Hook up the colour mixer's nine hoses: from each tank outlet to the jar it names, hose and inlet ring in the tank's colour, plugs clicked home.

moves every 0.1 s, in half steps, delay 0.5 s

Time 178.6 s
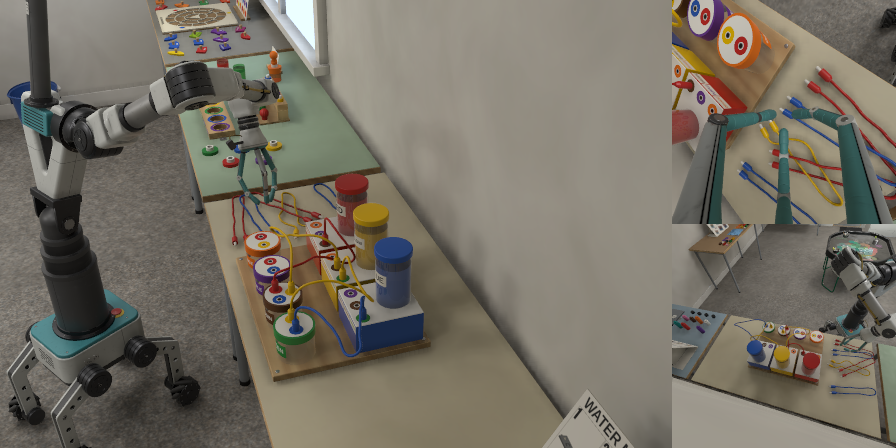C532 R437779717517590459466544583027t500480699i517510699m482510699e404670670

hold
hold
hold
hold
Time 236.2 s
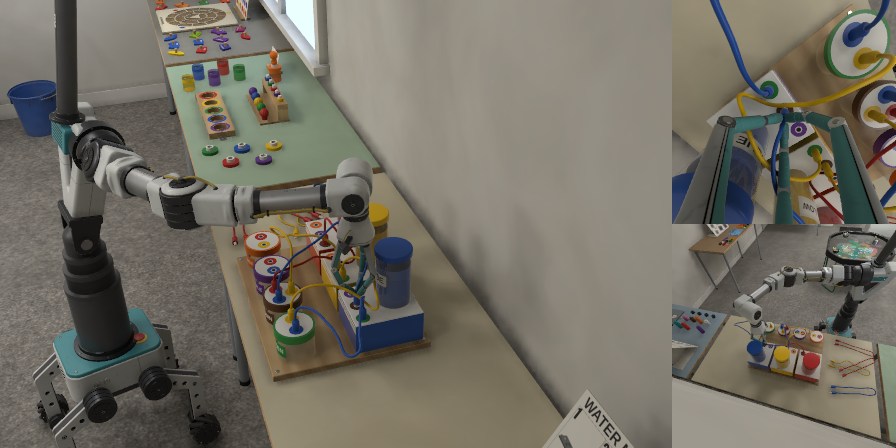C532 R500770601500600500434501575004t500492698i507504698m493504698e410706598

R494538492
R494540492
R496534491
hold
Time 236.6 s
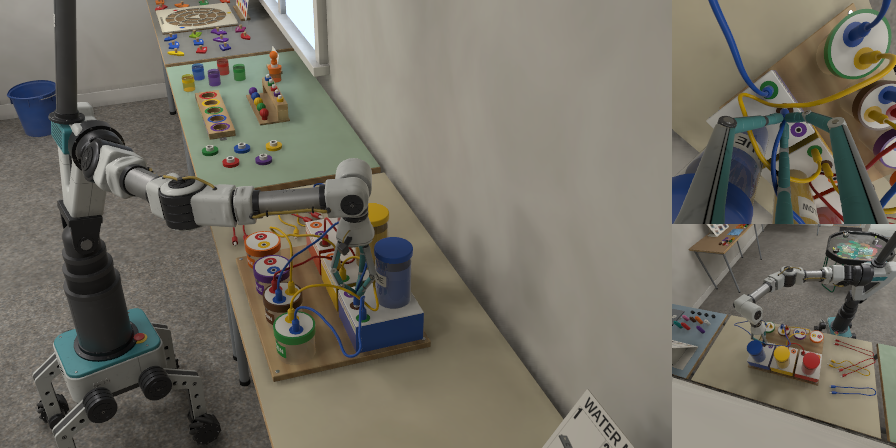C532 R500771601501600500434501575004t500492698i507504698m493504698e410706598

R497534493
hold
hold
R497516497
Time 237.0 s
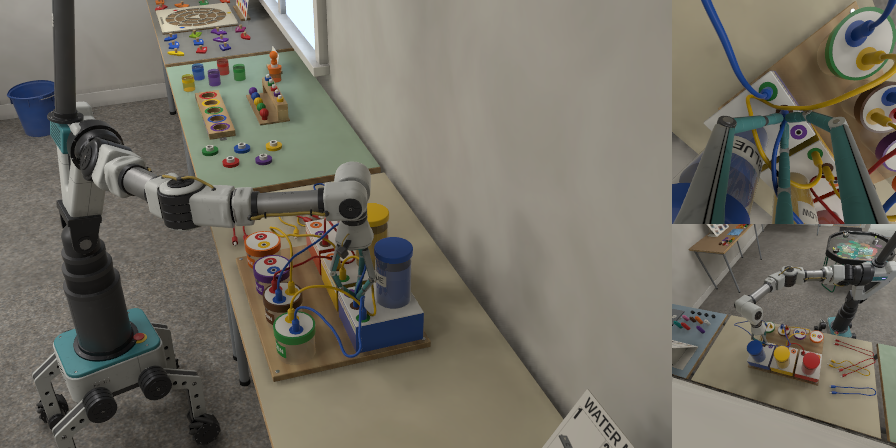C532 R500773601501600500434501575004t500492698i508504698m493505698e410706598

R497498499
R496488502t500502500i495497499m504497500
R497480503t500497501i501500500m498500501
R495474504500500500500t500488501i509505500m489504501
R495468504t500495501i504502501m495501501
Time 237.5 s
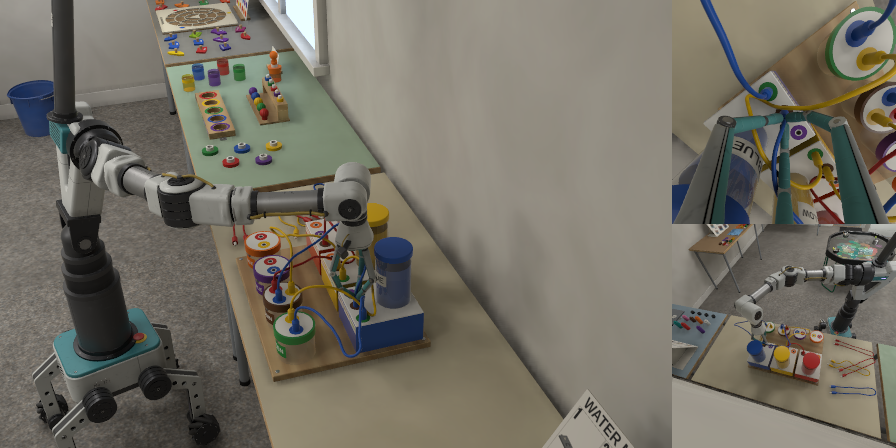C532 R500773600501600500434501575005t500492698i508505698m493505697e410706598

R493454505t500493501i507504501m491504501
R493440503t500492500i508505500m489506500e510480513
R494410502t500485500i512507500m482510500e513468521
R494386502499500498500t500488500i511506500m482510499
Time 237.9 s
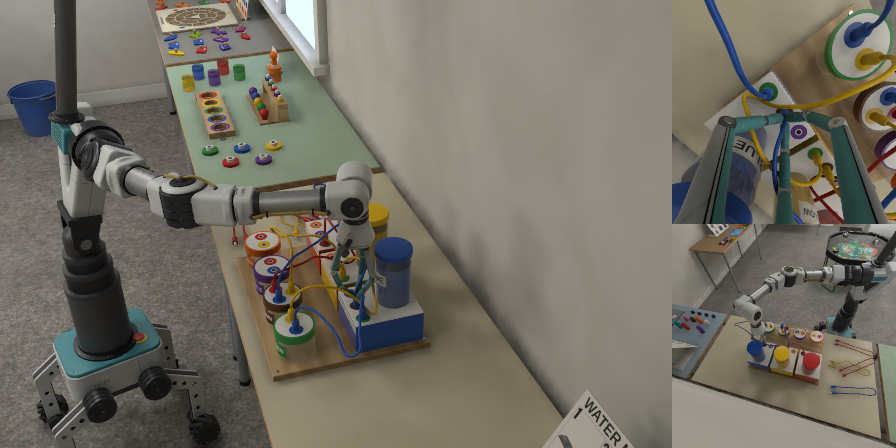C532 R500772600500600500434500575005t500492698i508505699m493506699e410706598

R493362505496500491500t500493500m486507499
R489350505490500482500
R487344505487500473500m501499500
R486344504485500469500m506497501
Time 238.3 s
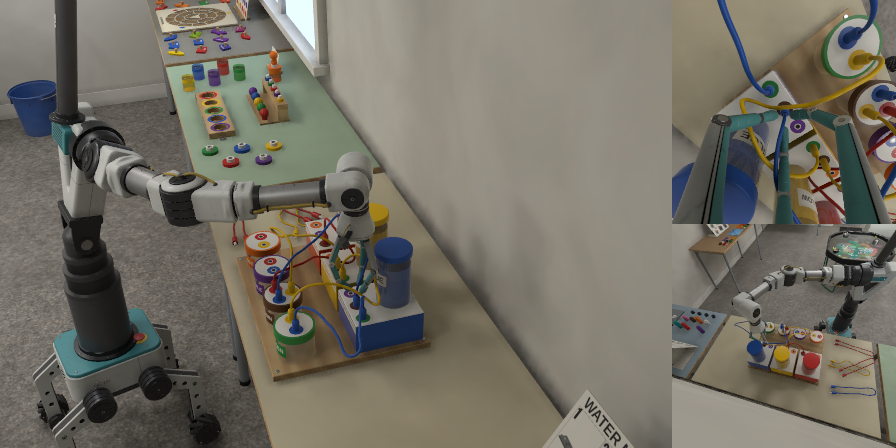C532 R500765601500600500434500575026t500481700i517510700m483510700e410703599

R486344504485500469500m508496501e474460496
R490352508485504474500t500503500i497499500m501500501e484454509
R497392534485516485500t500509500i493496500m503499500
R507438564483532496500t500510500i491495500m507496500
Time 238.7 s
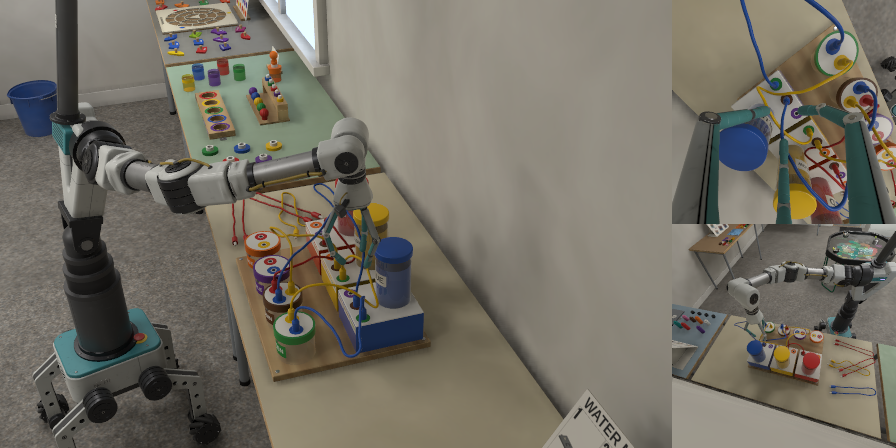C532 R501744601505600498434505575056t500469700i527515700m464520699e409696600

R517484593482544503500t500505500i496498500m511494500
R521506608480550504500m506497500
R519516609480550504500t500507498i492496498m505497498
R516516602481546501500t500502500i498499500m502499500
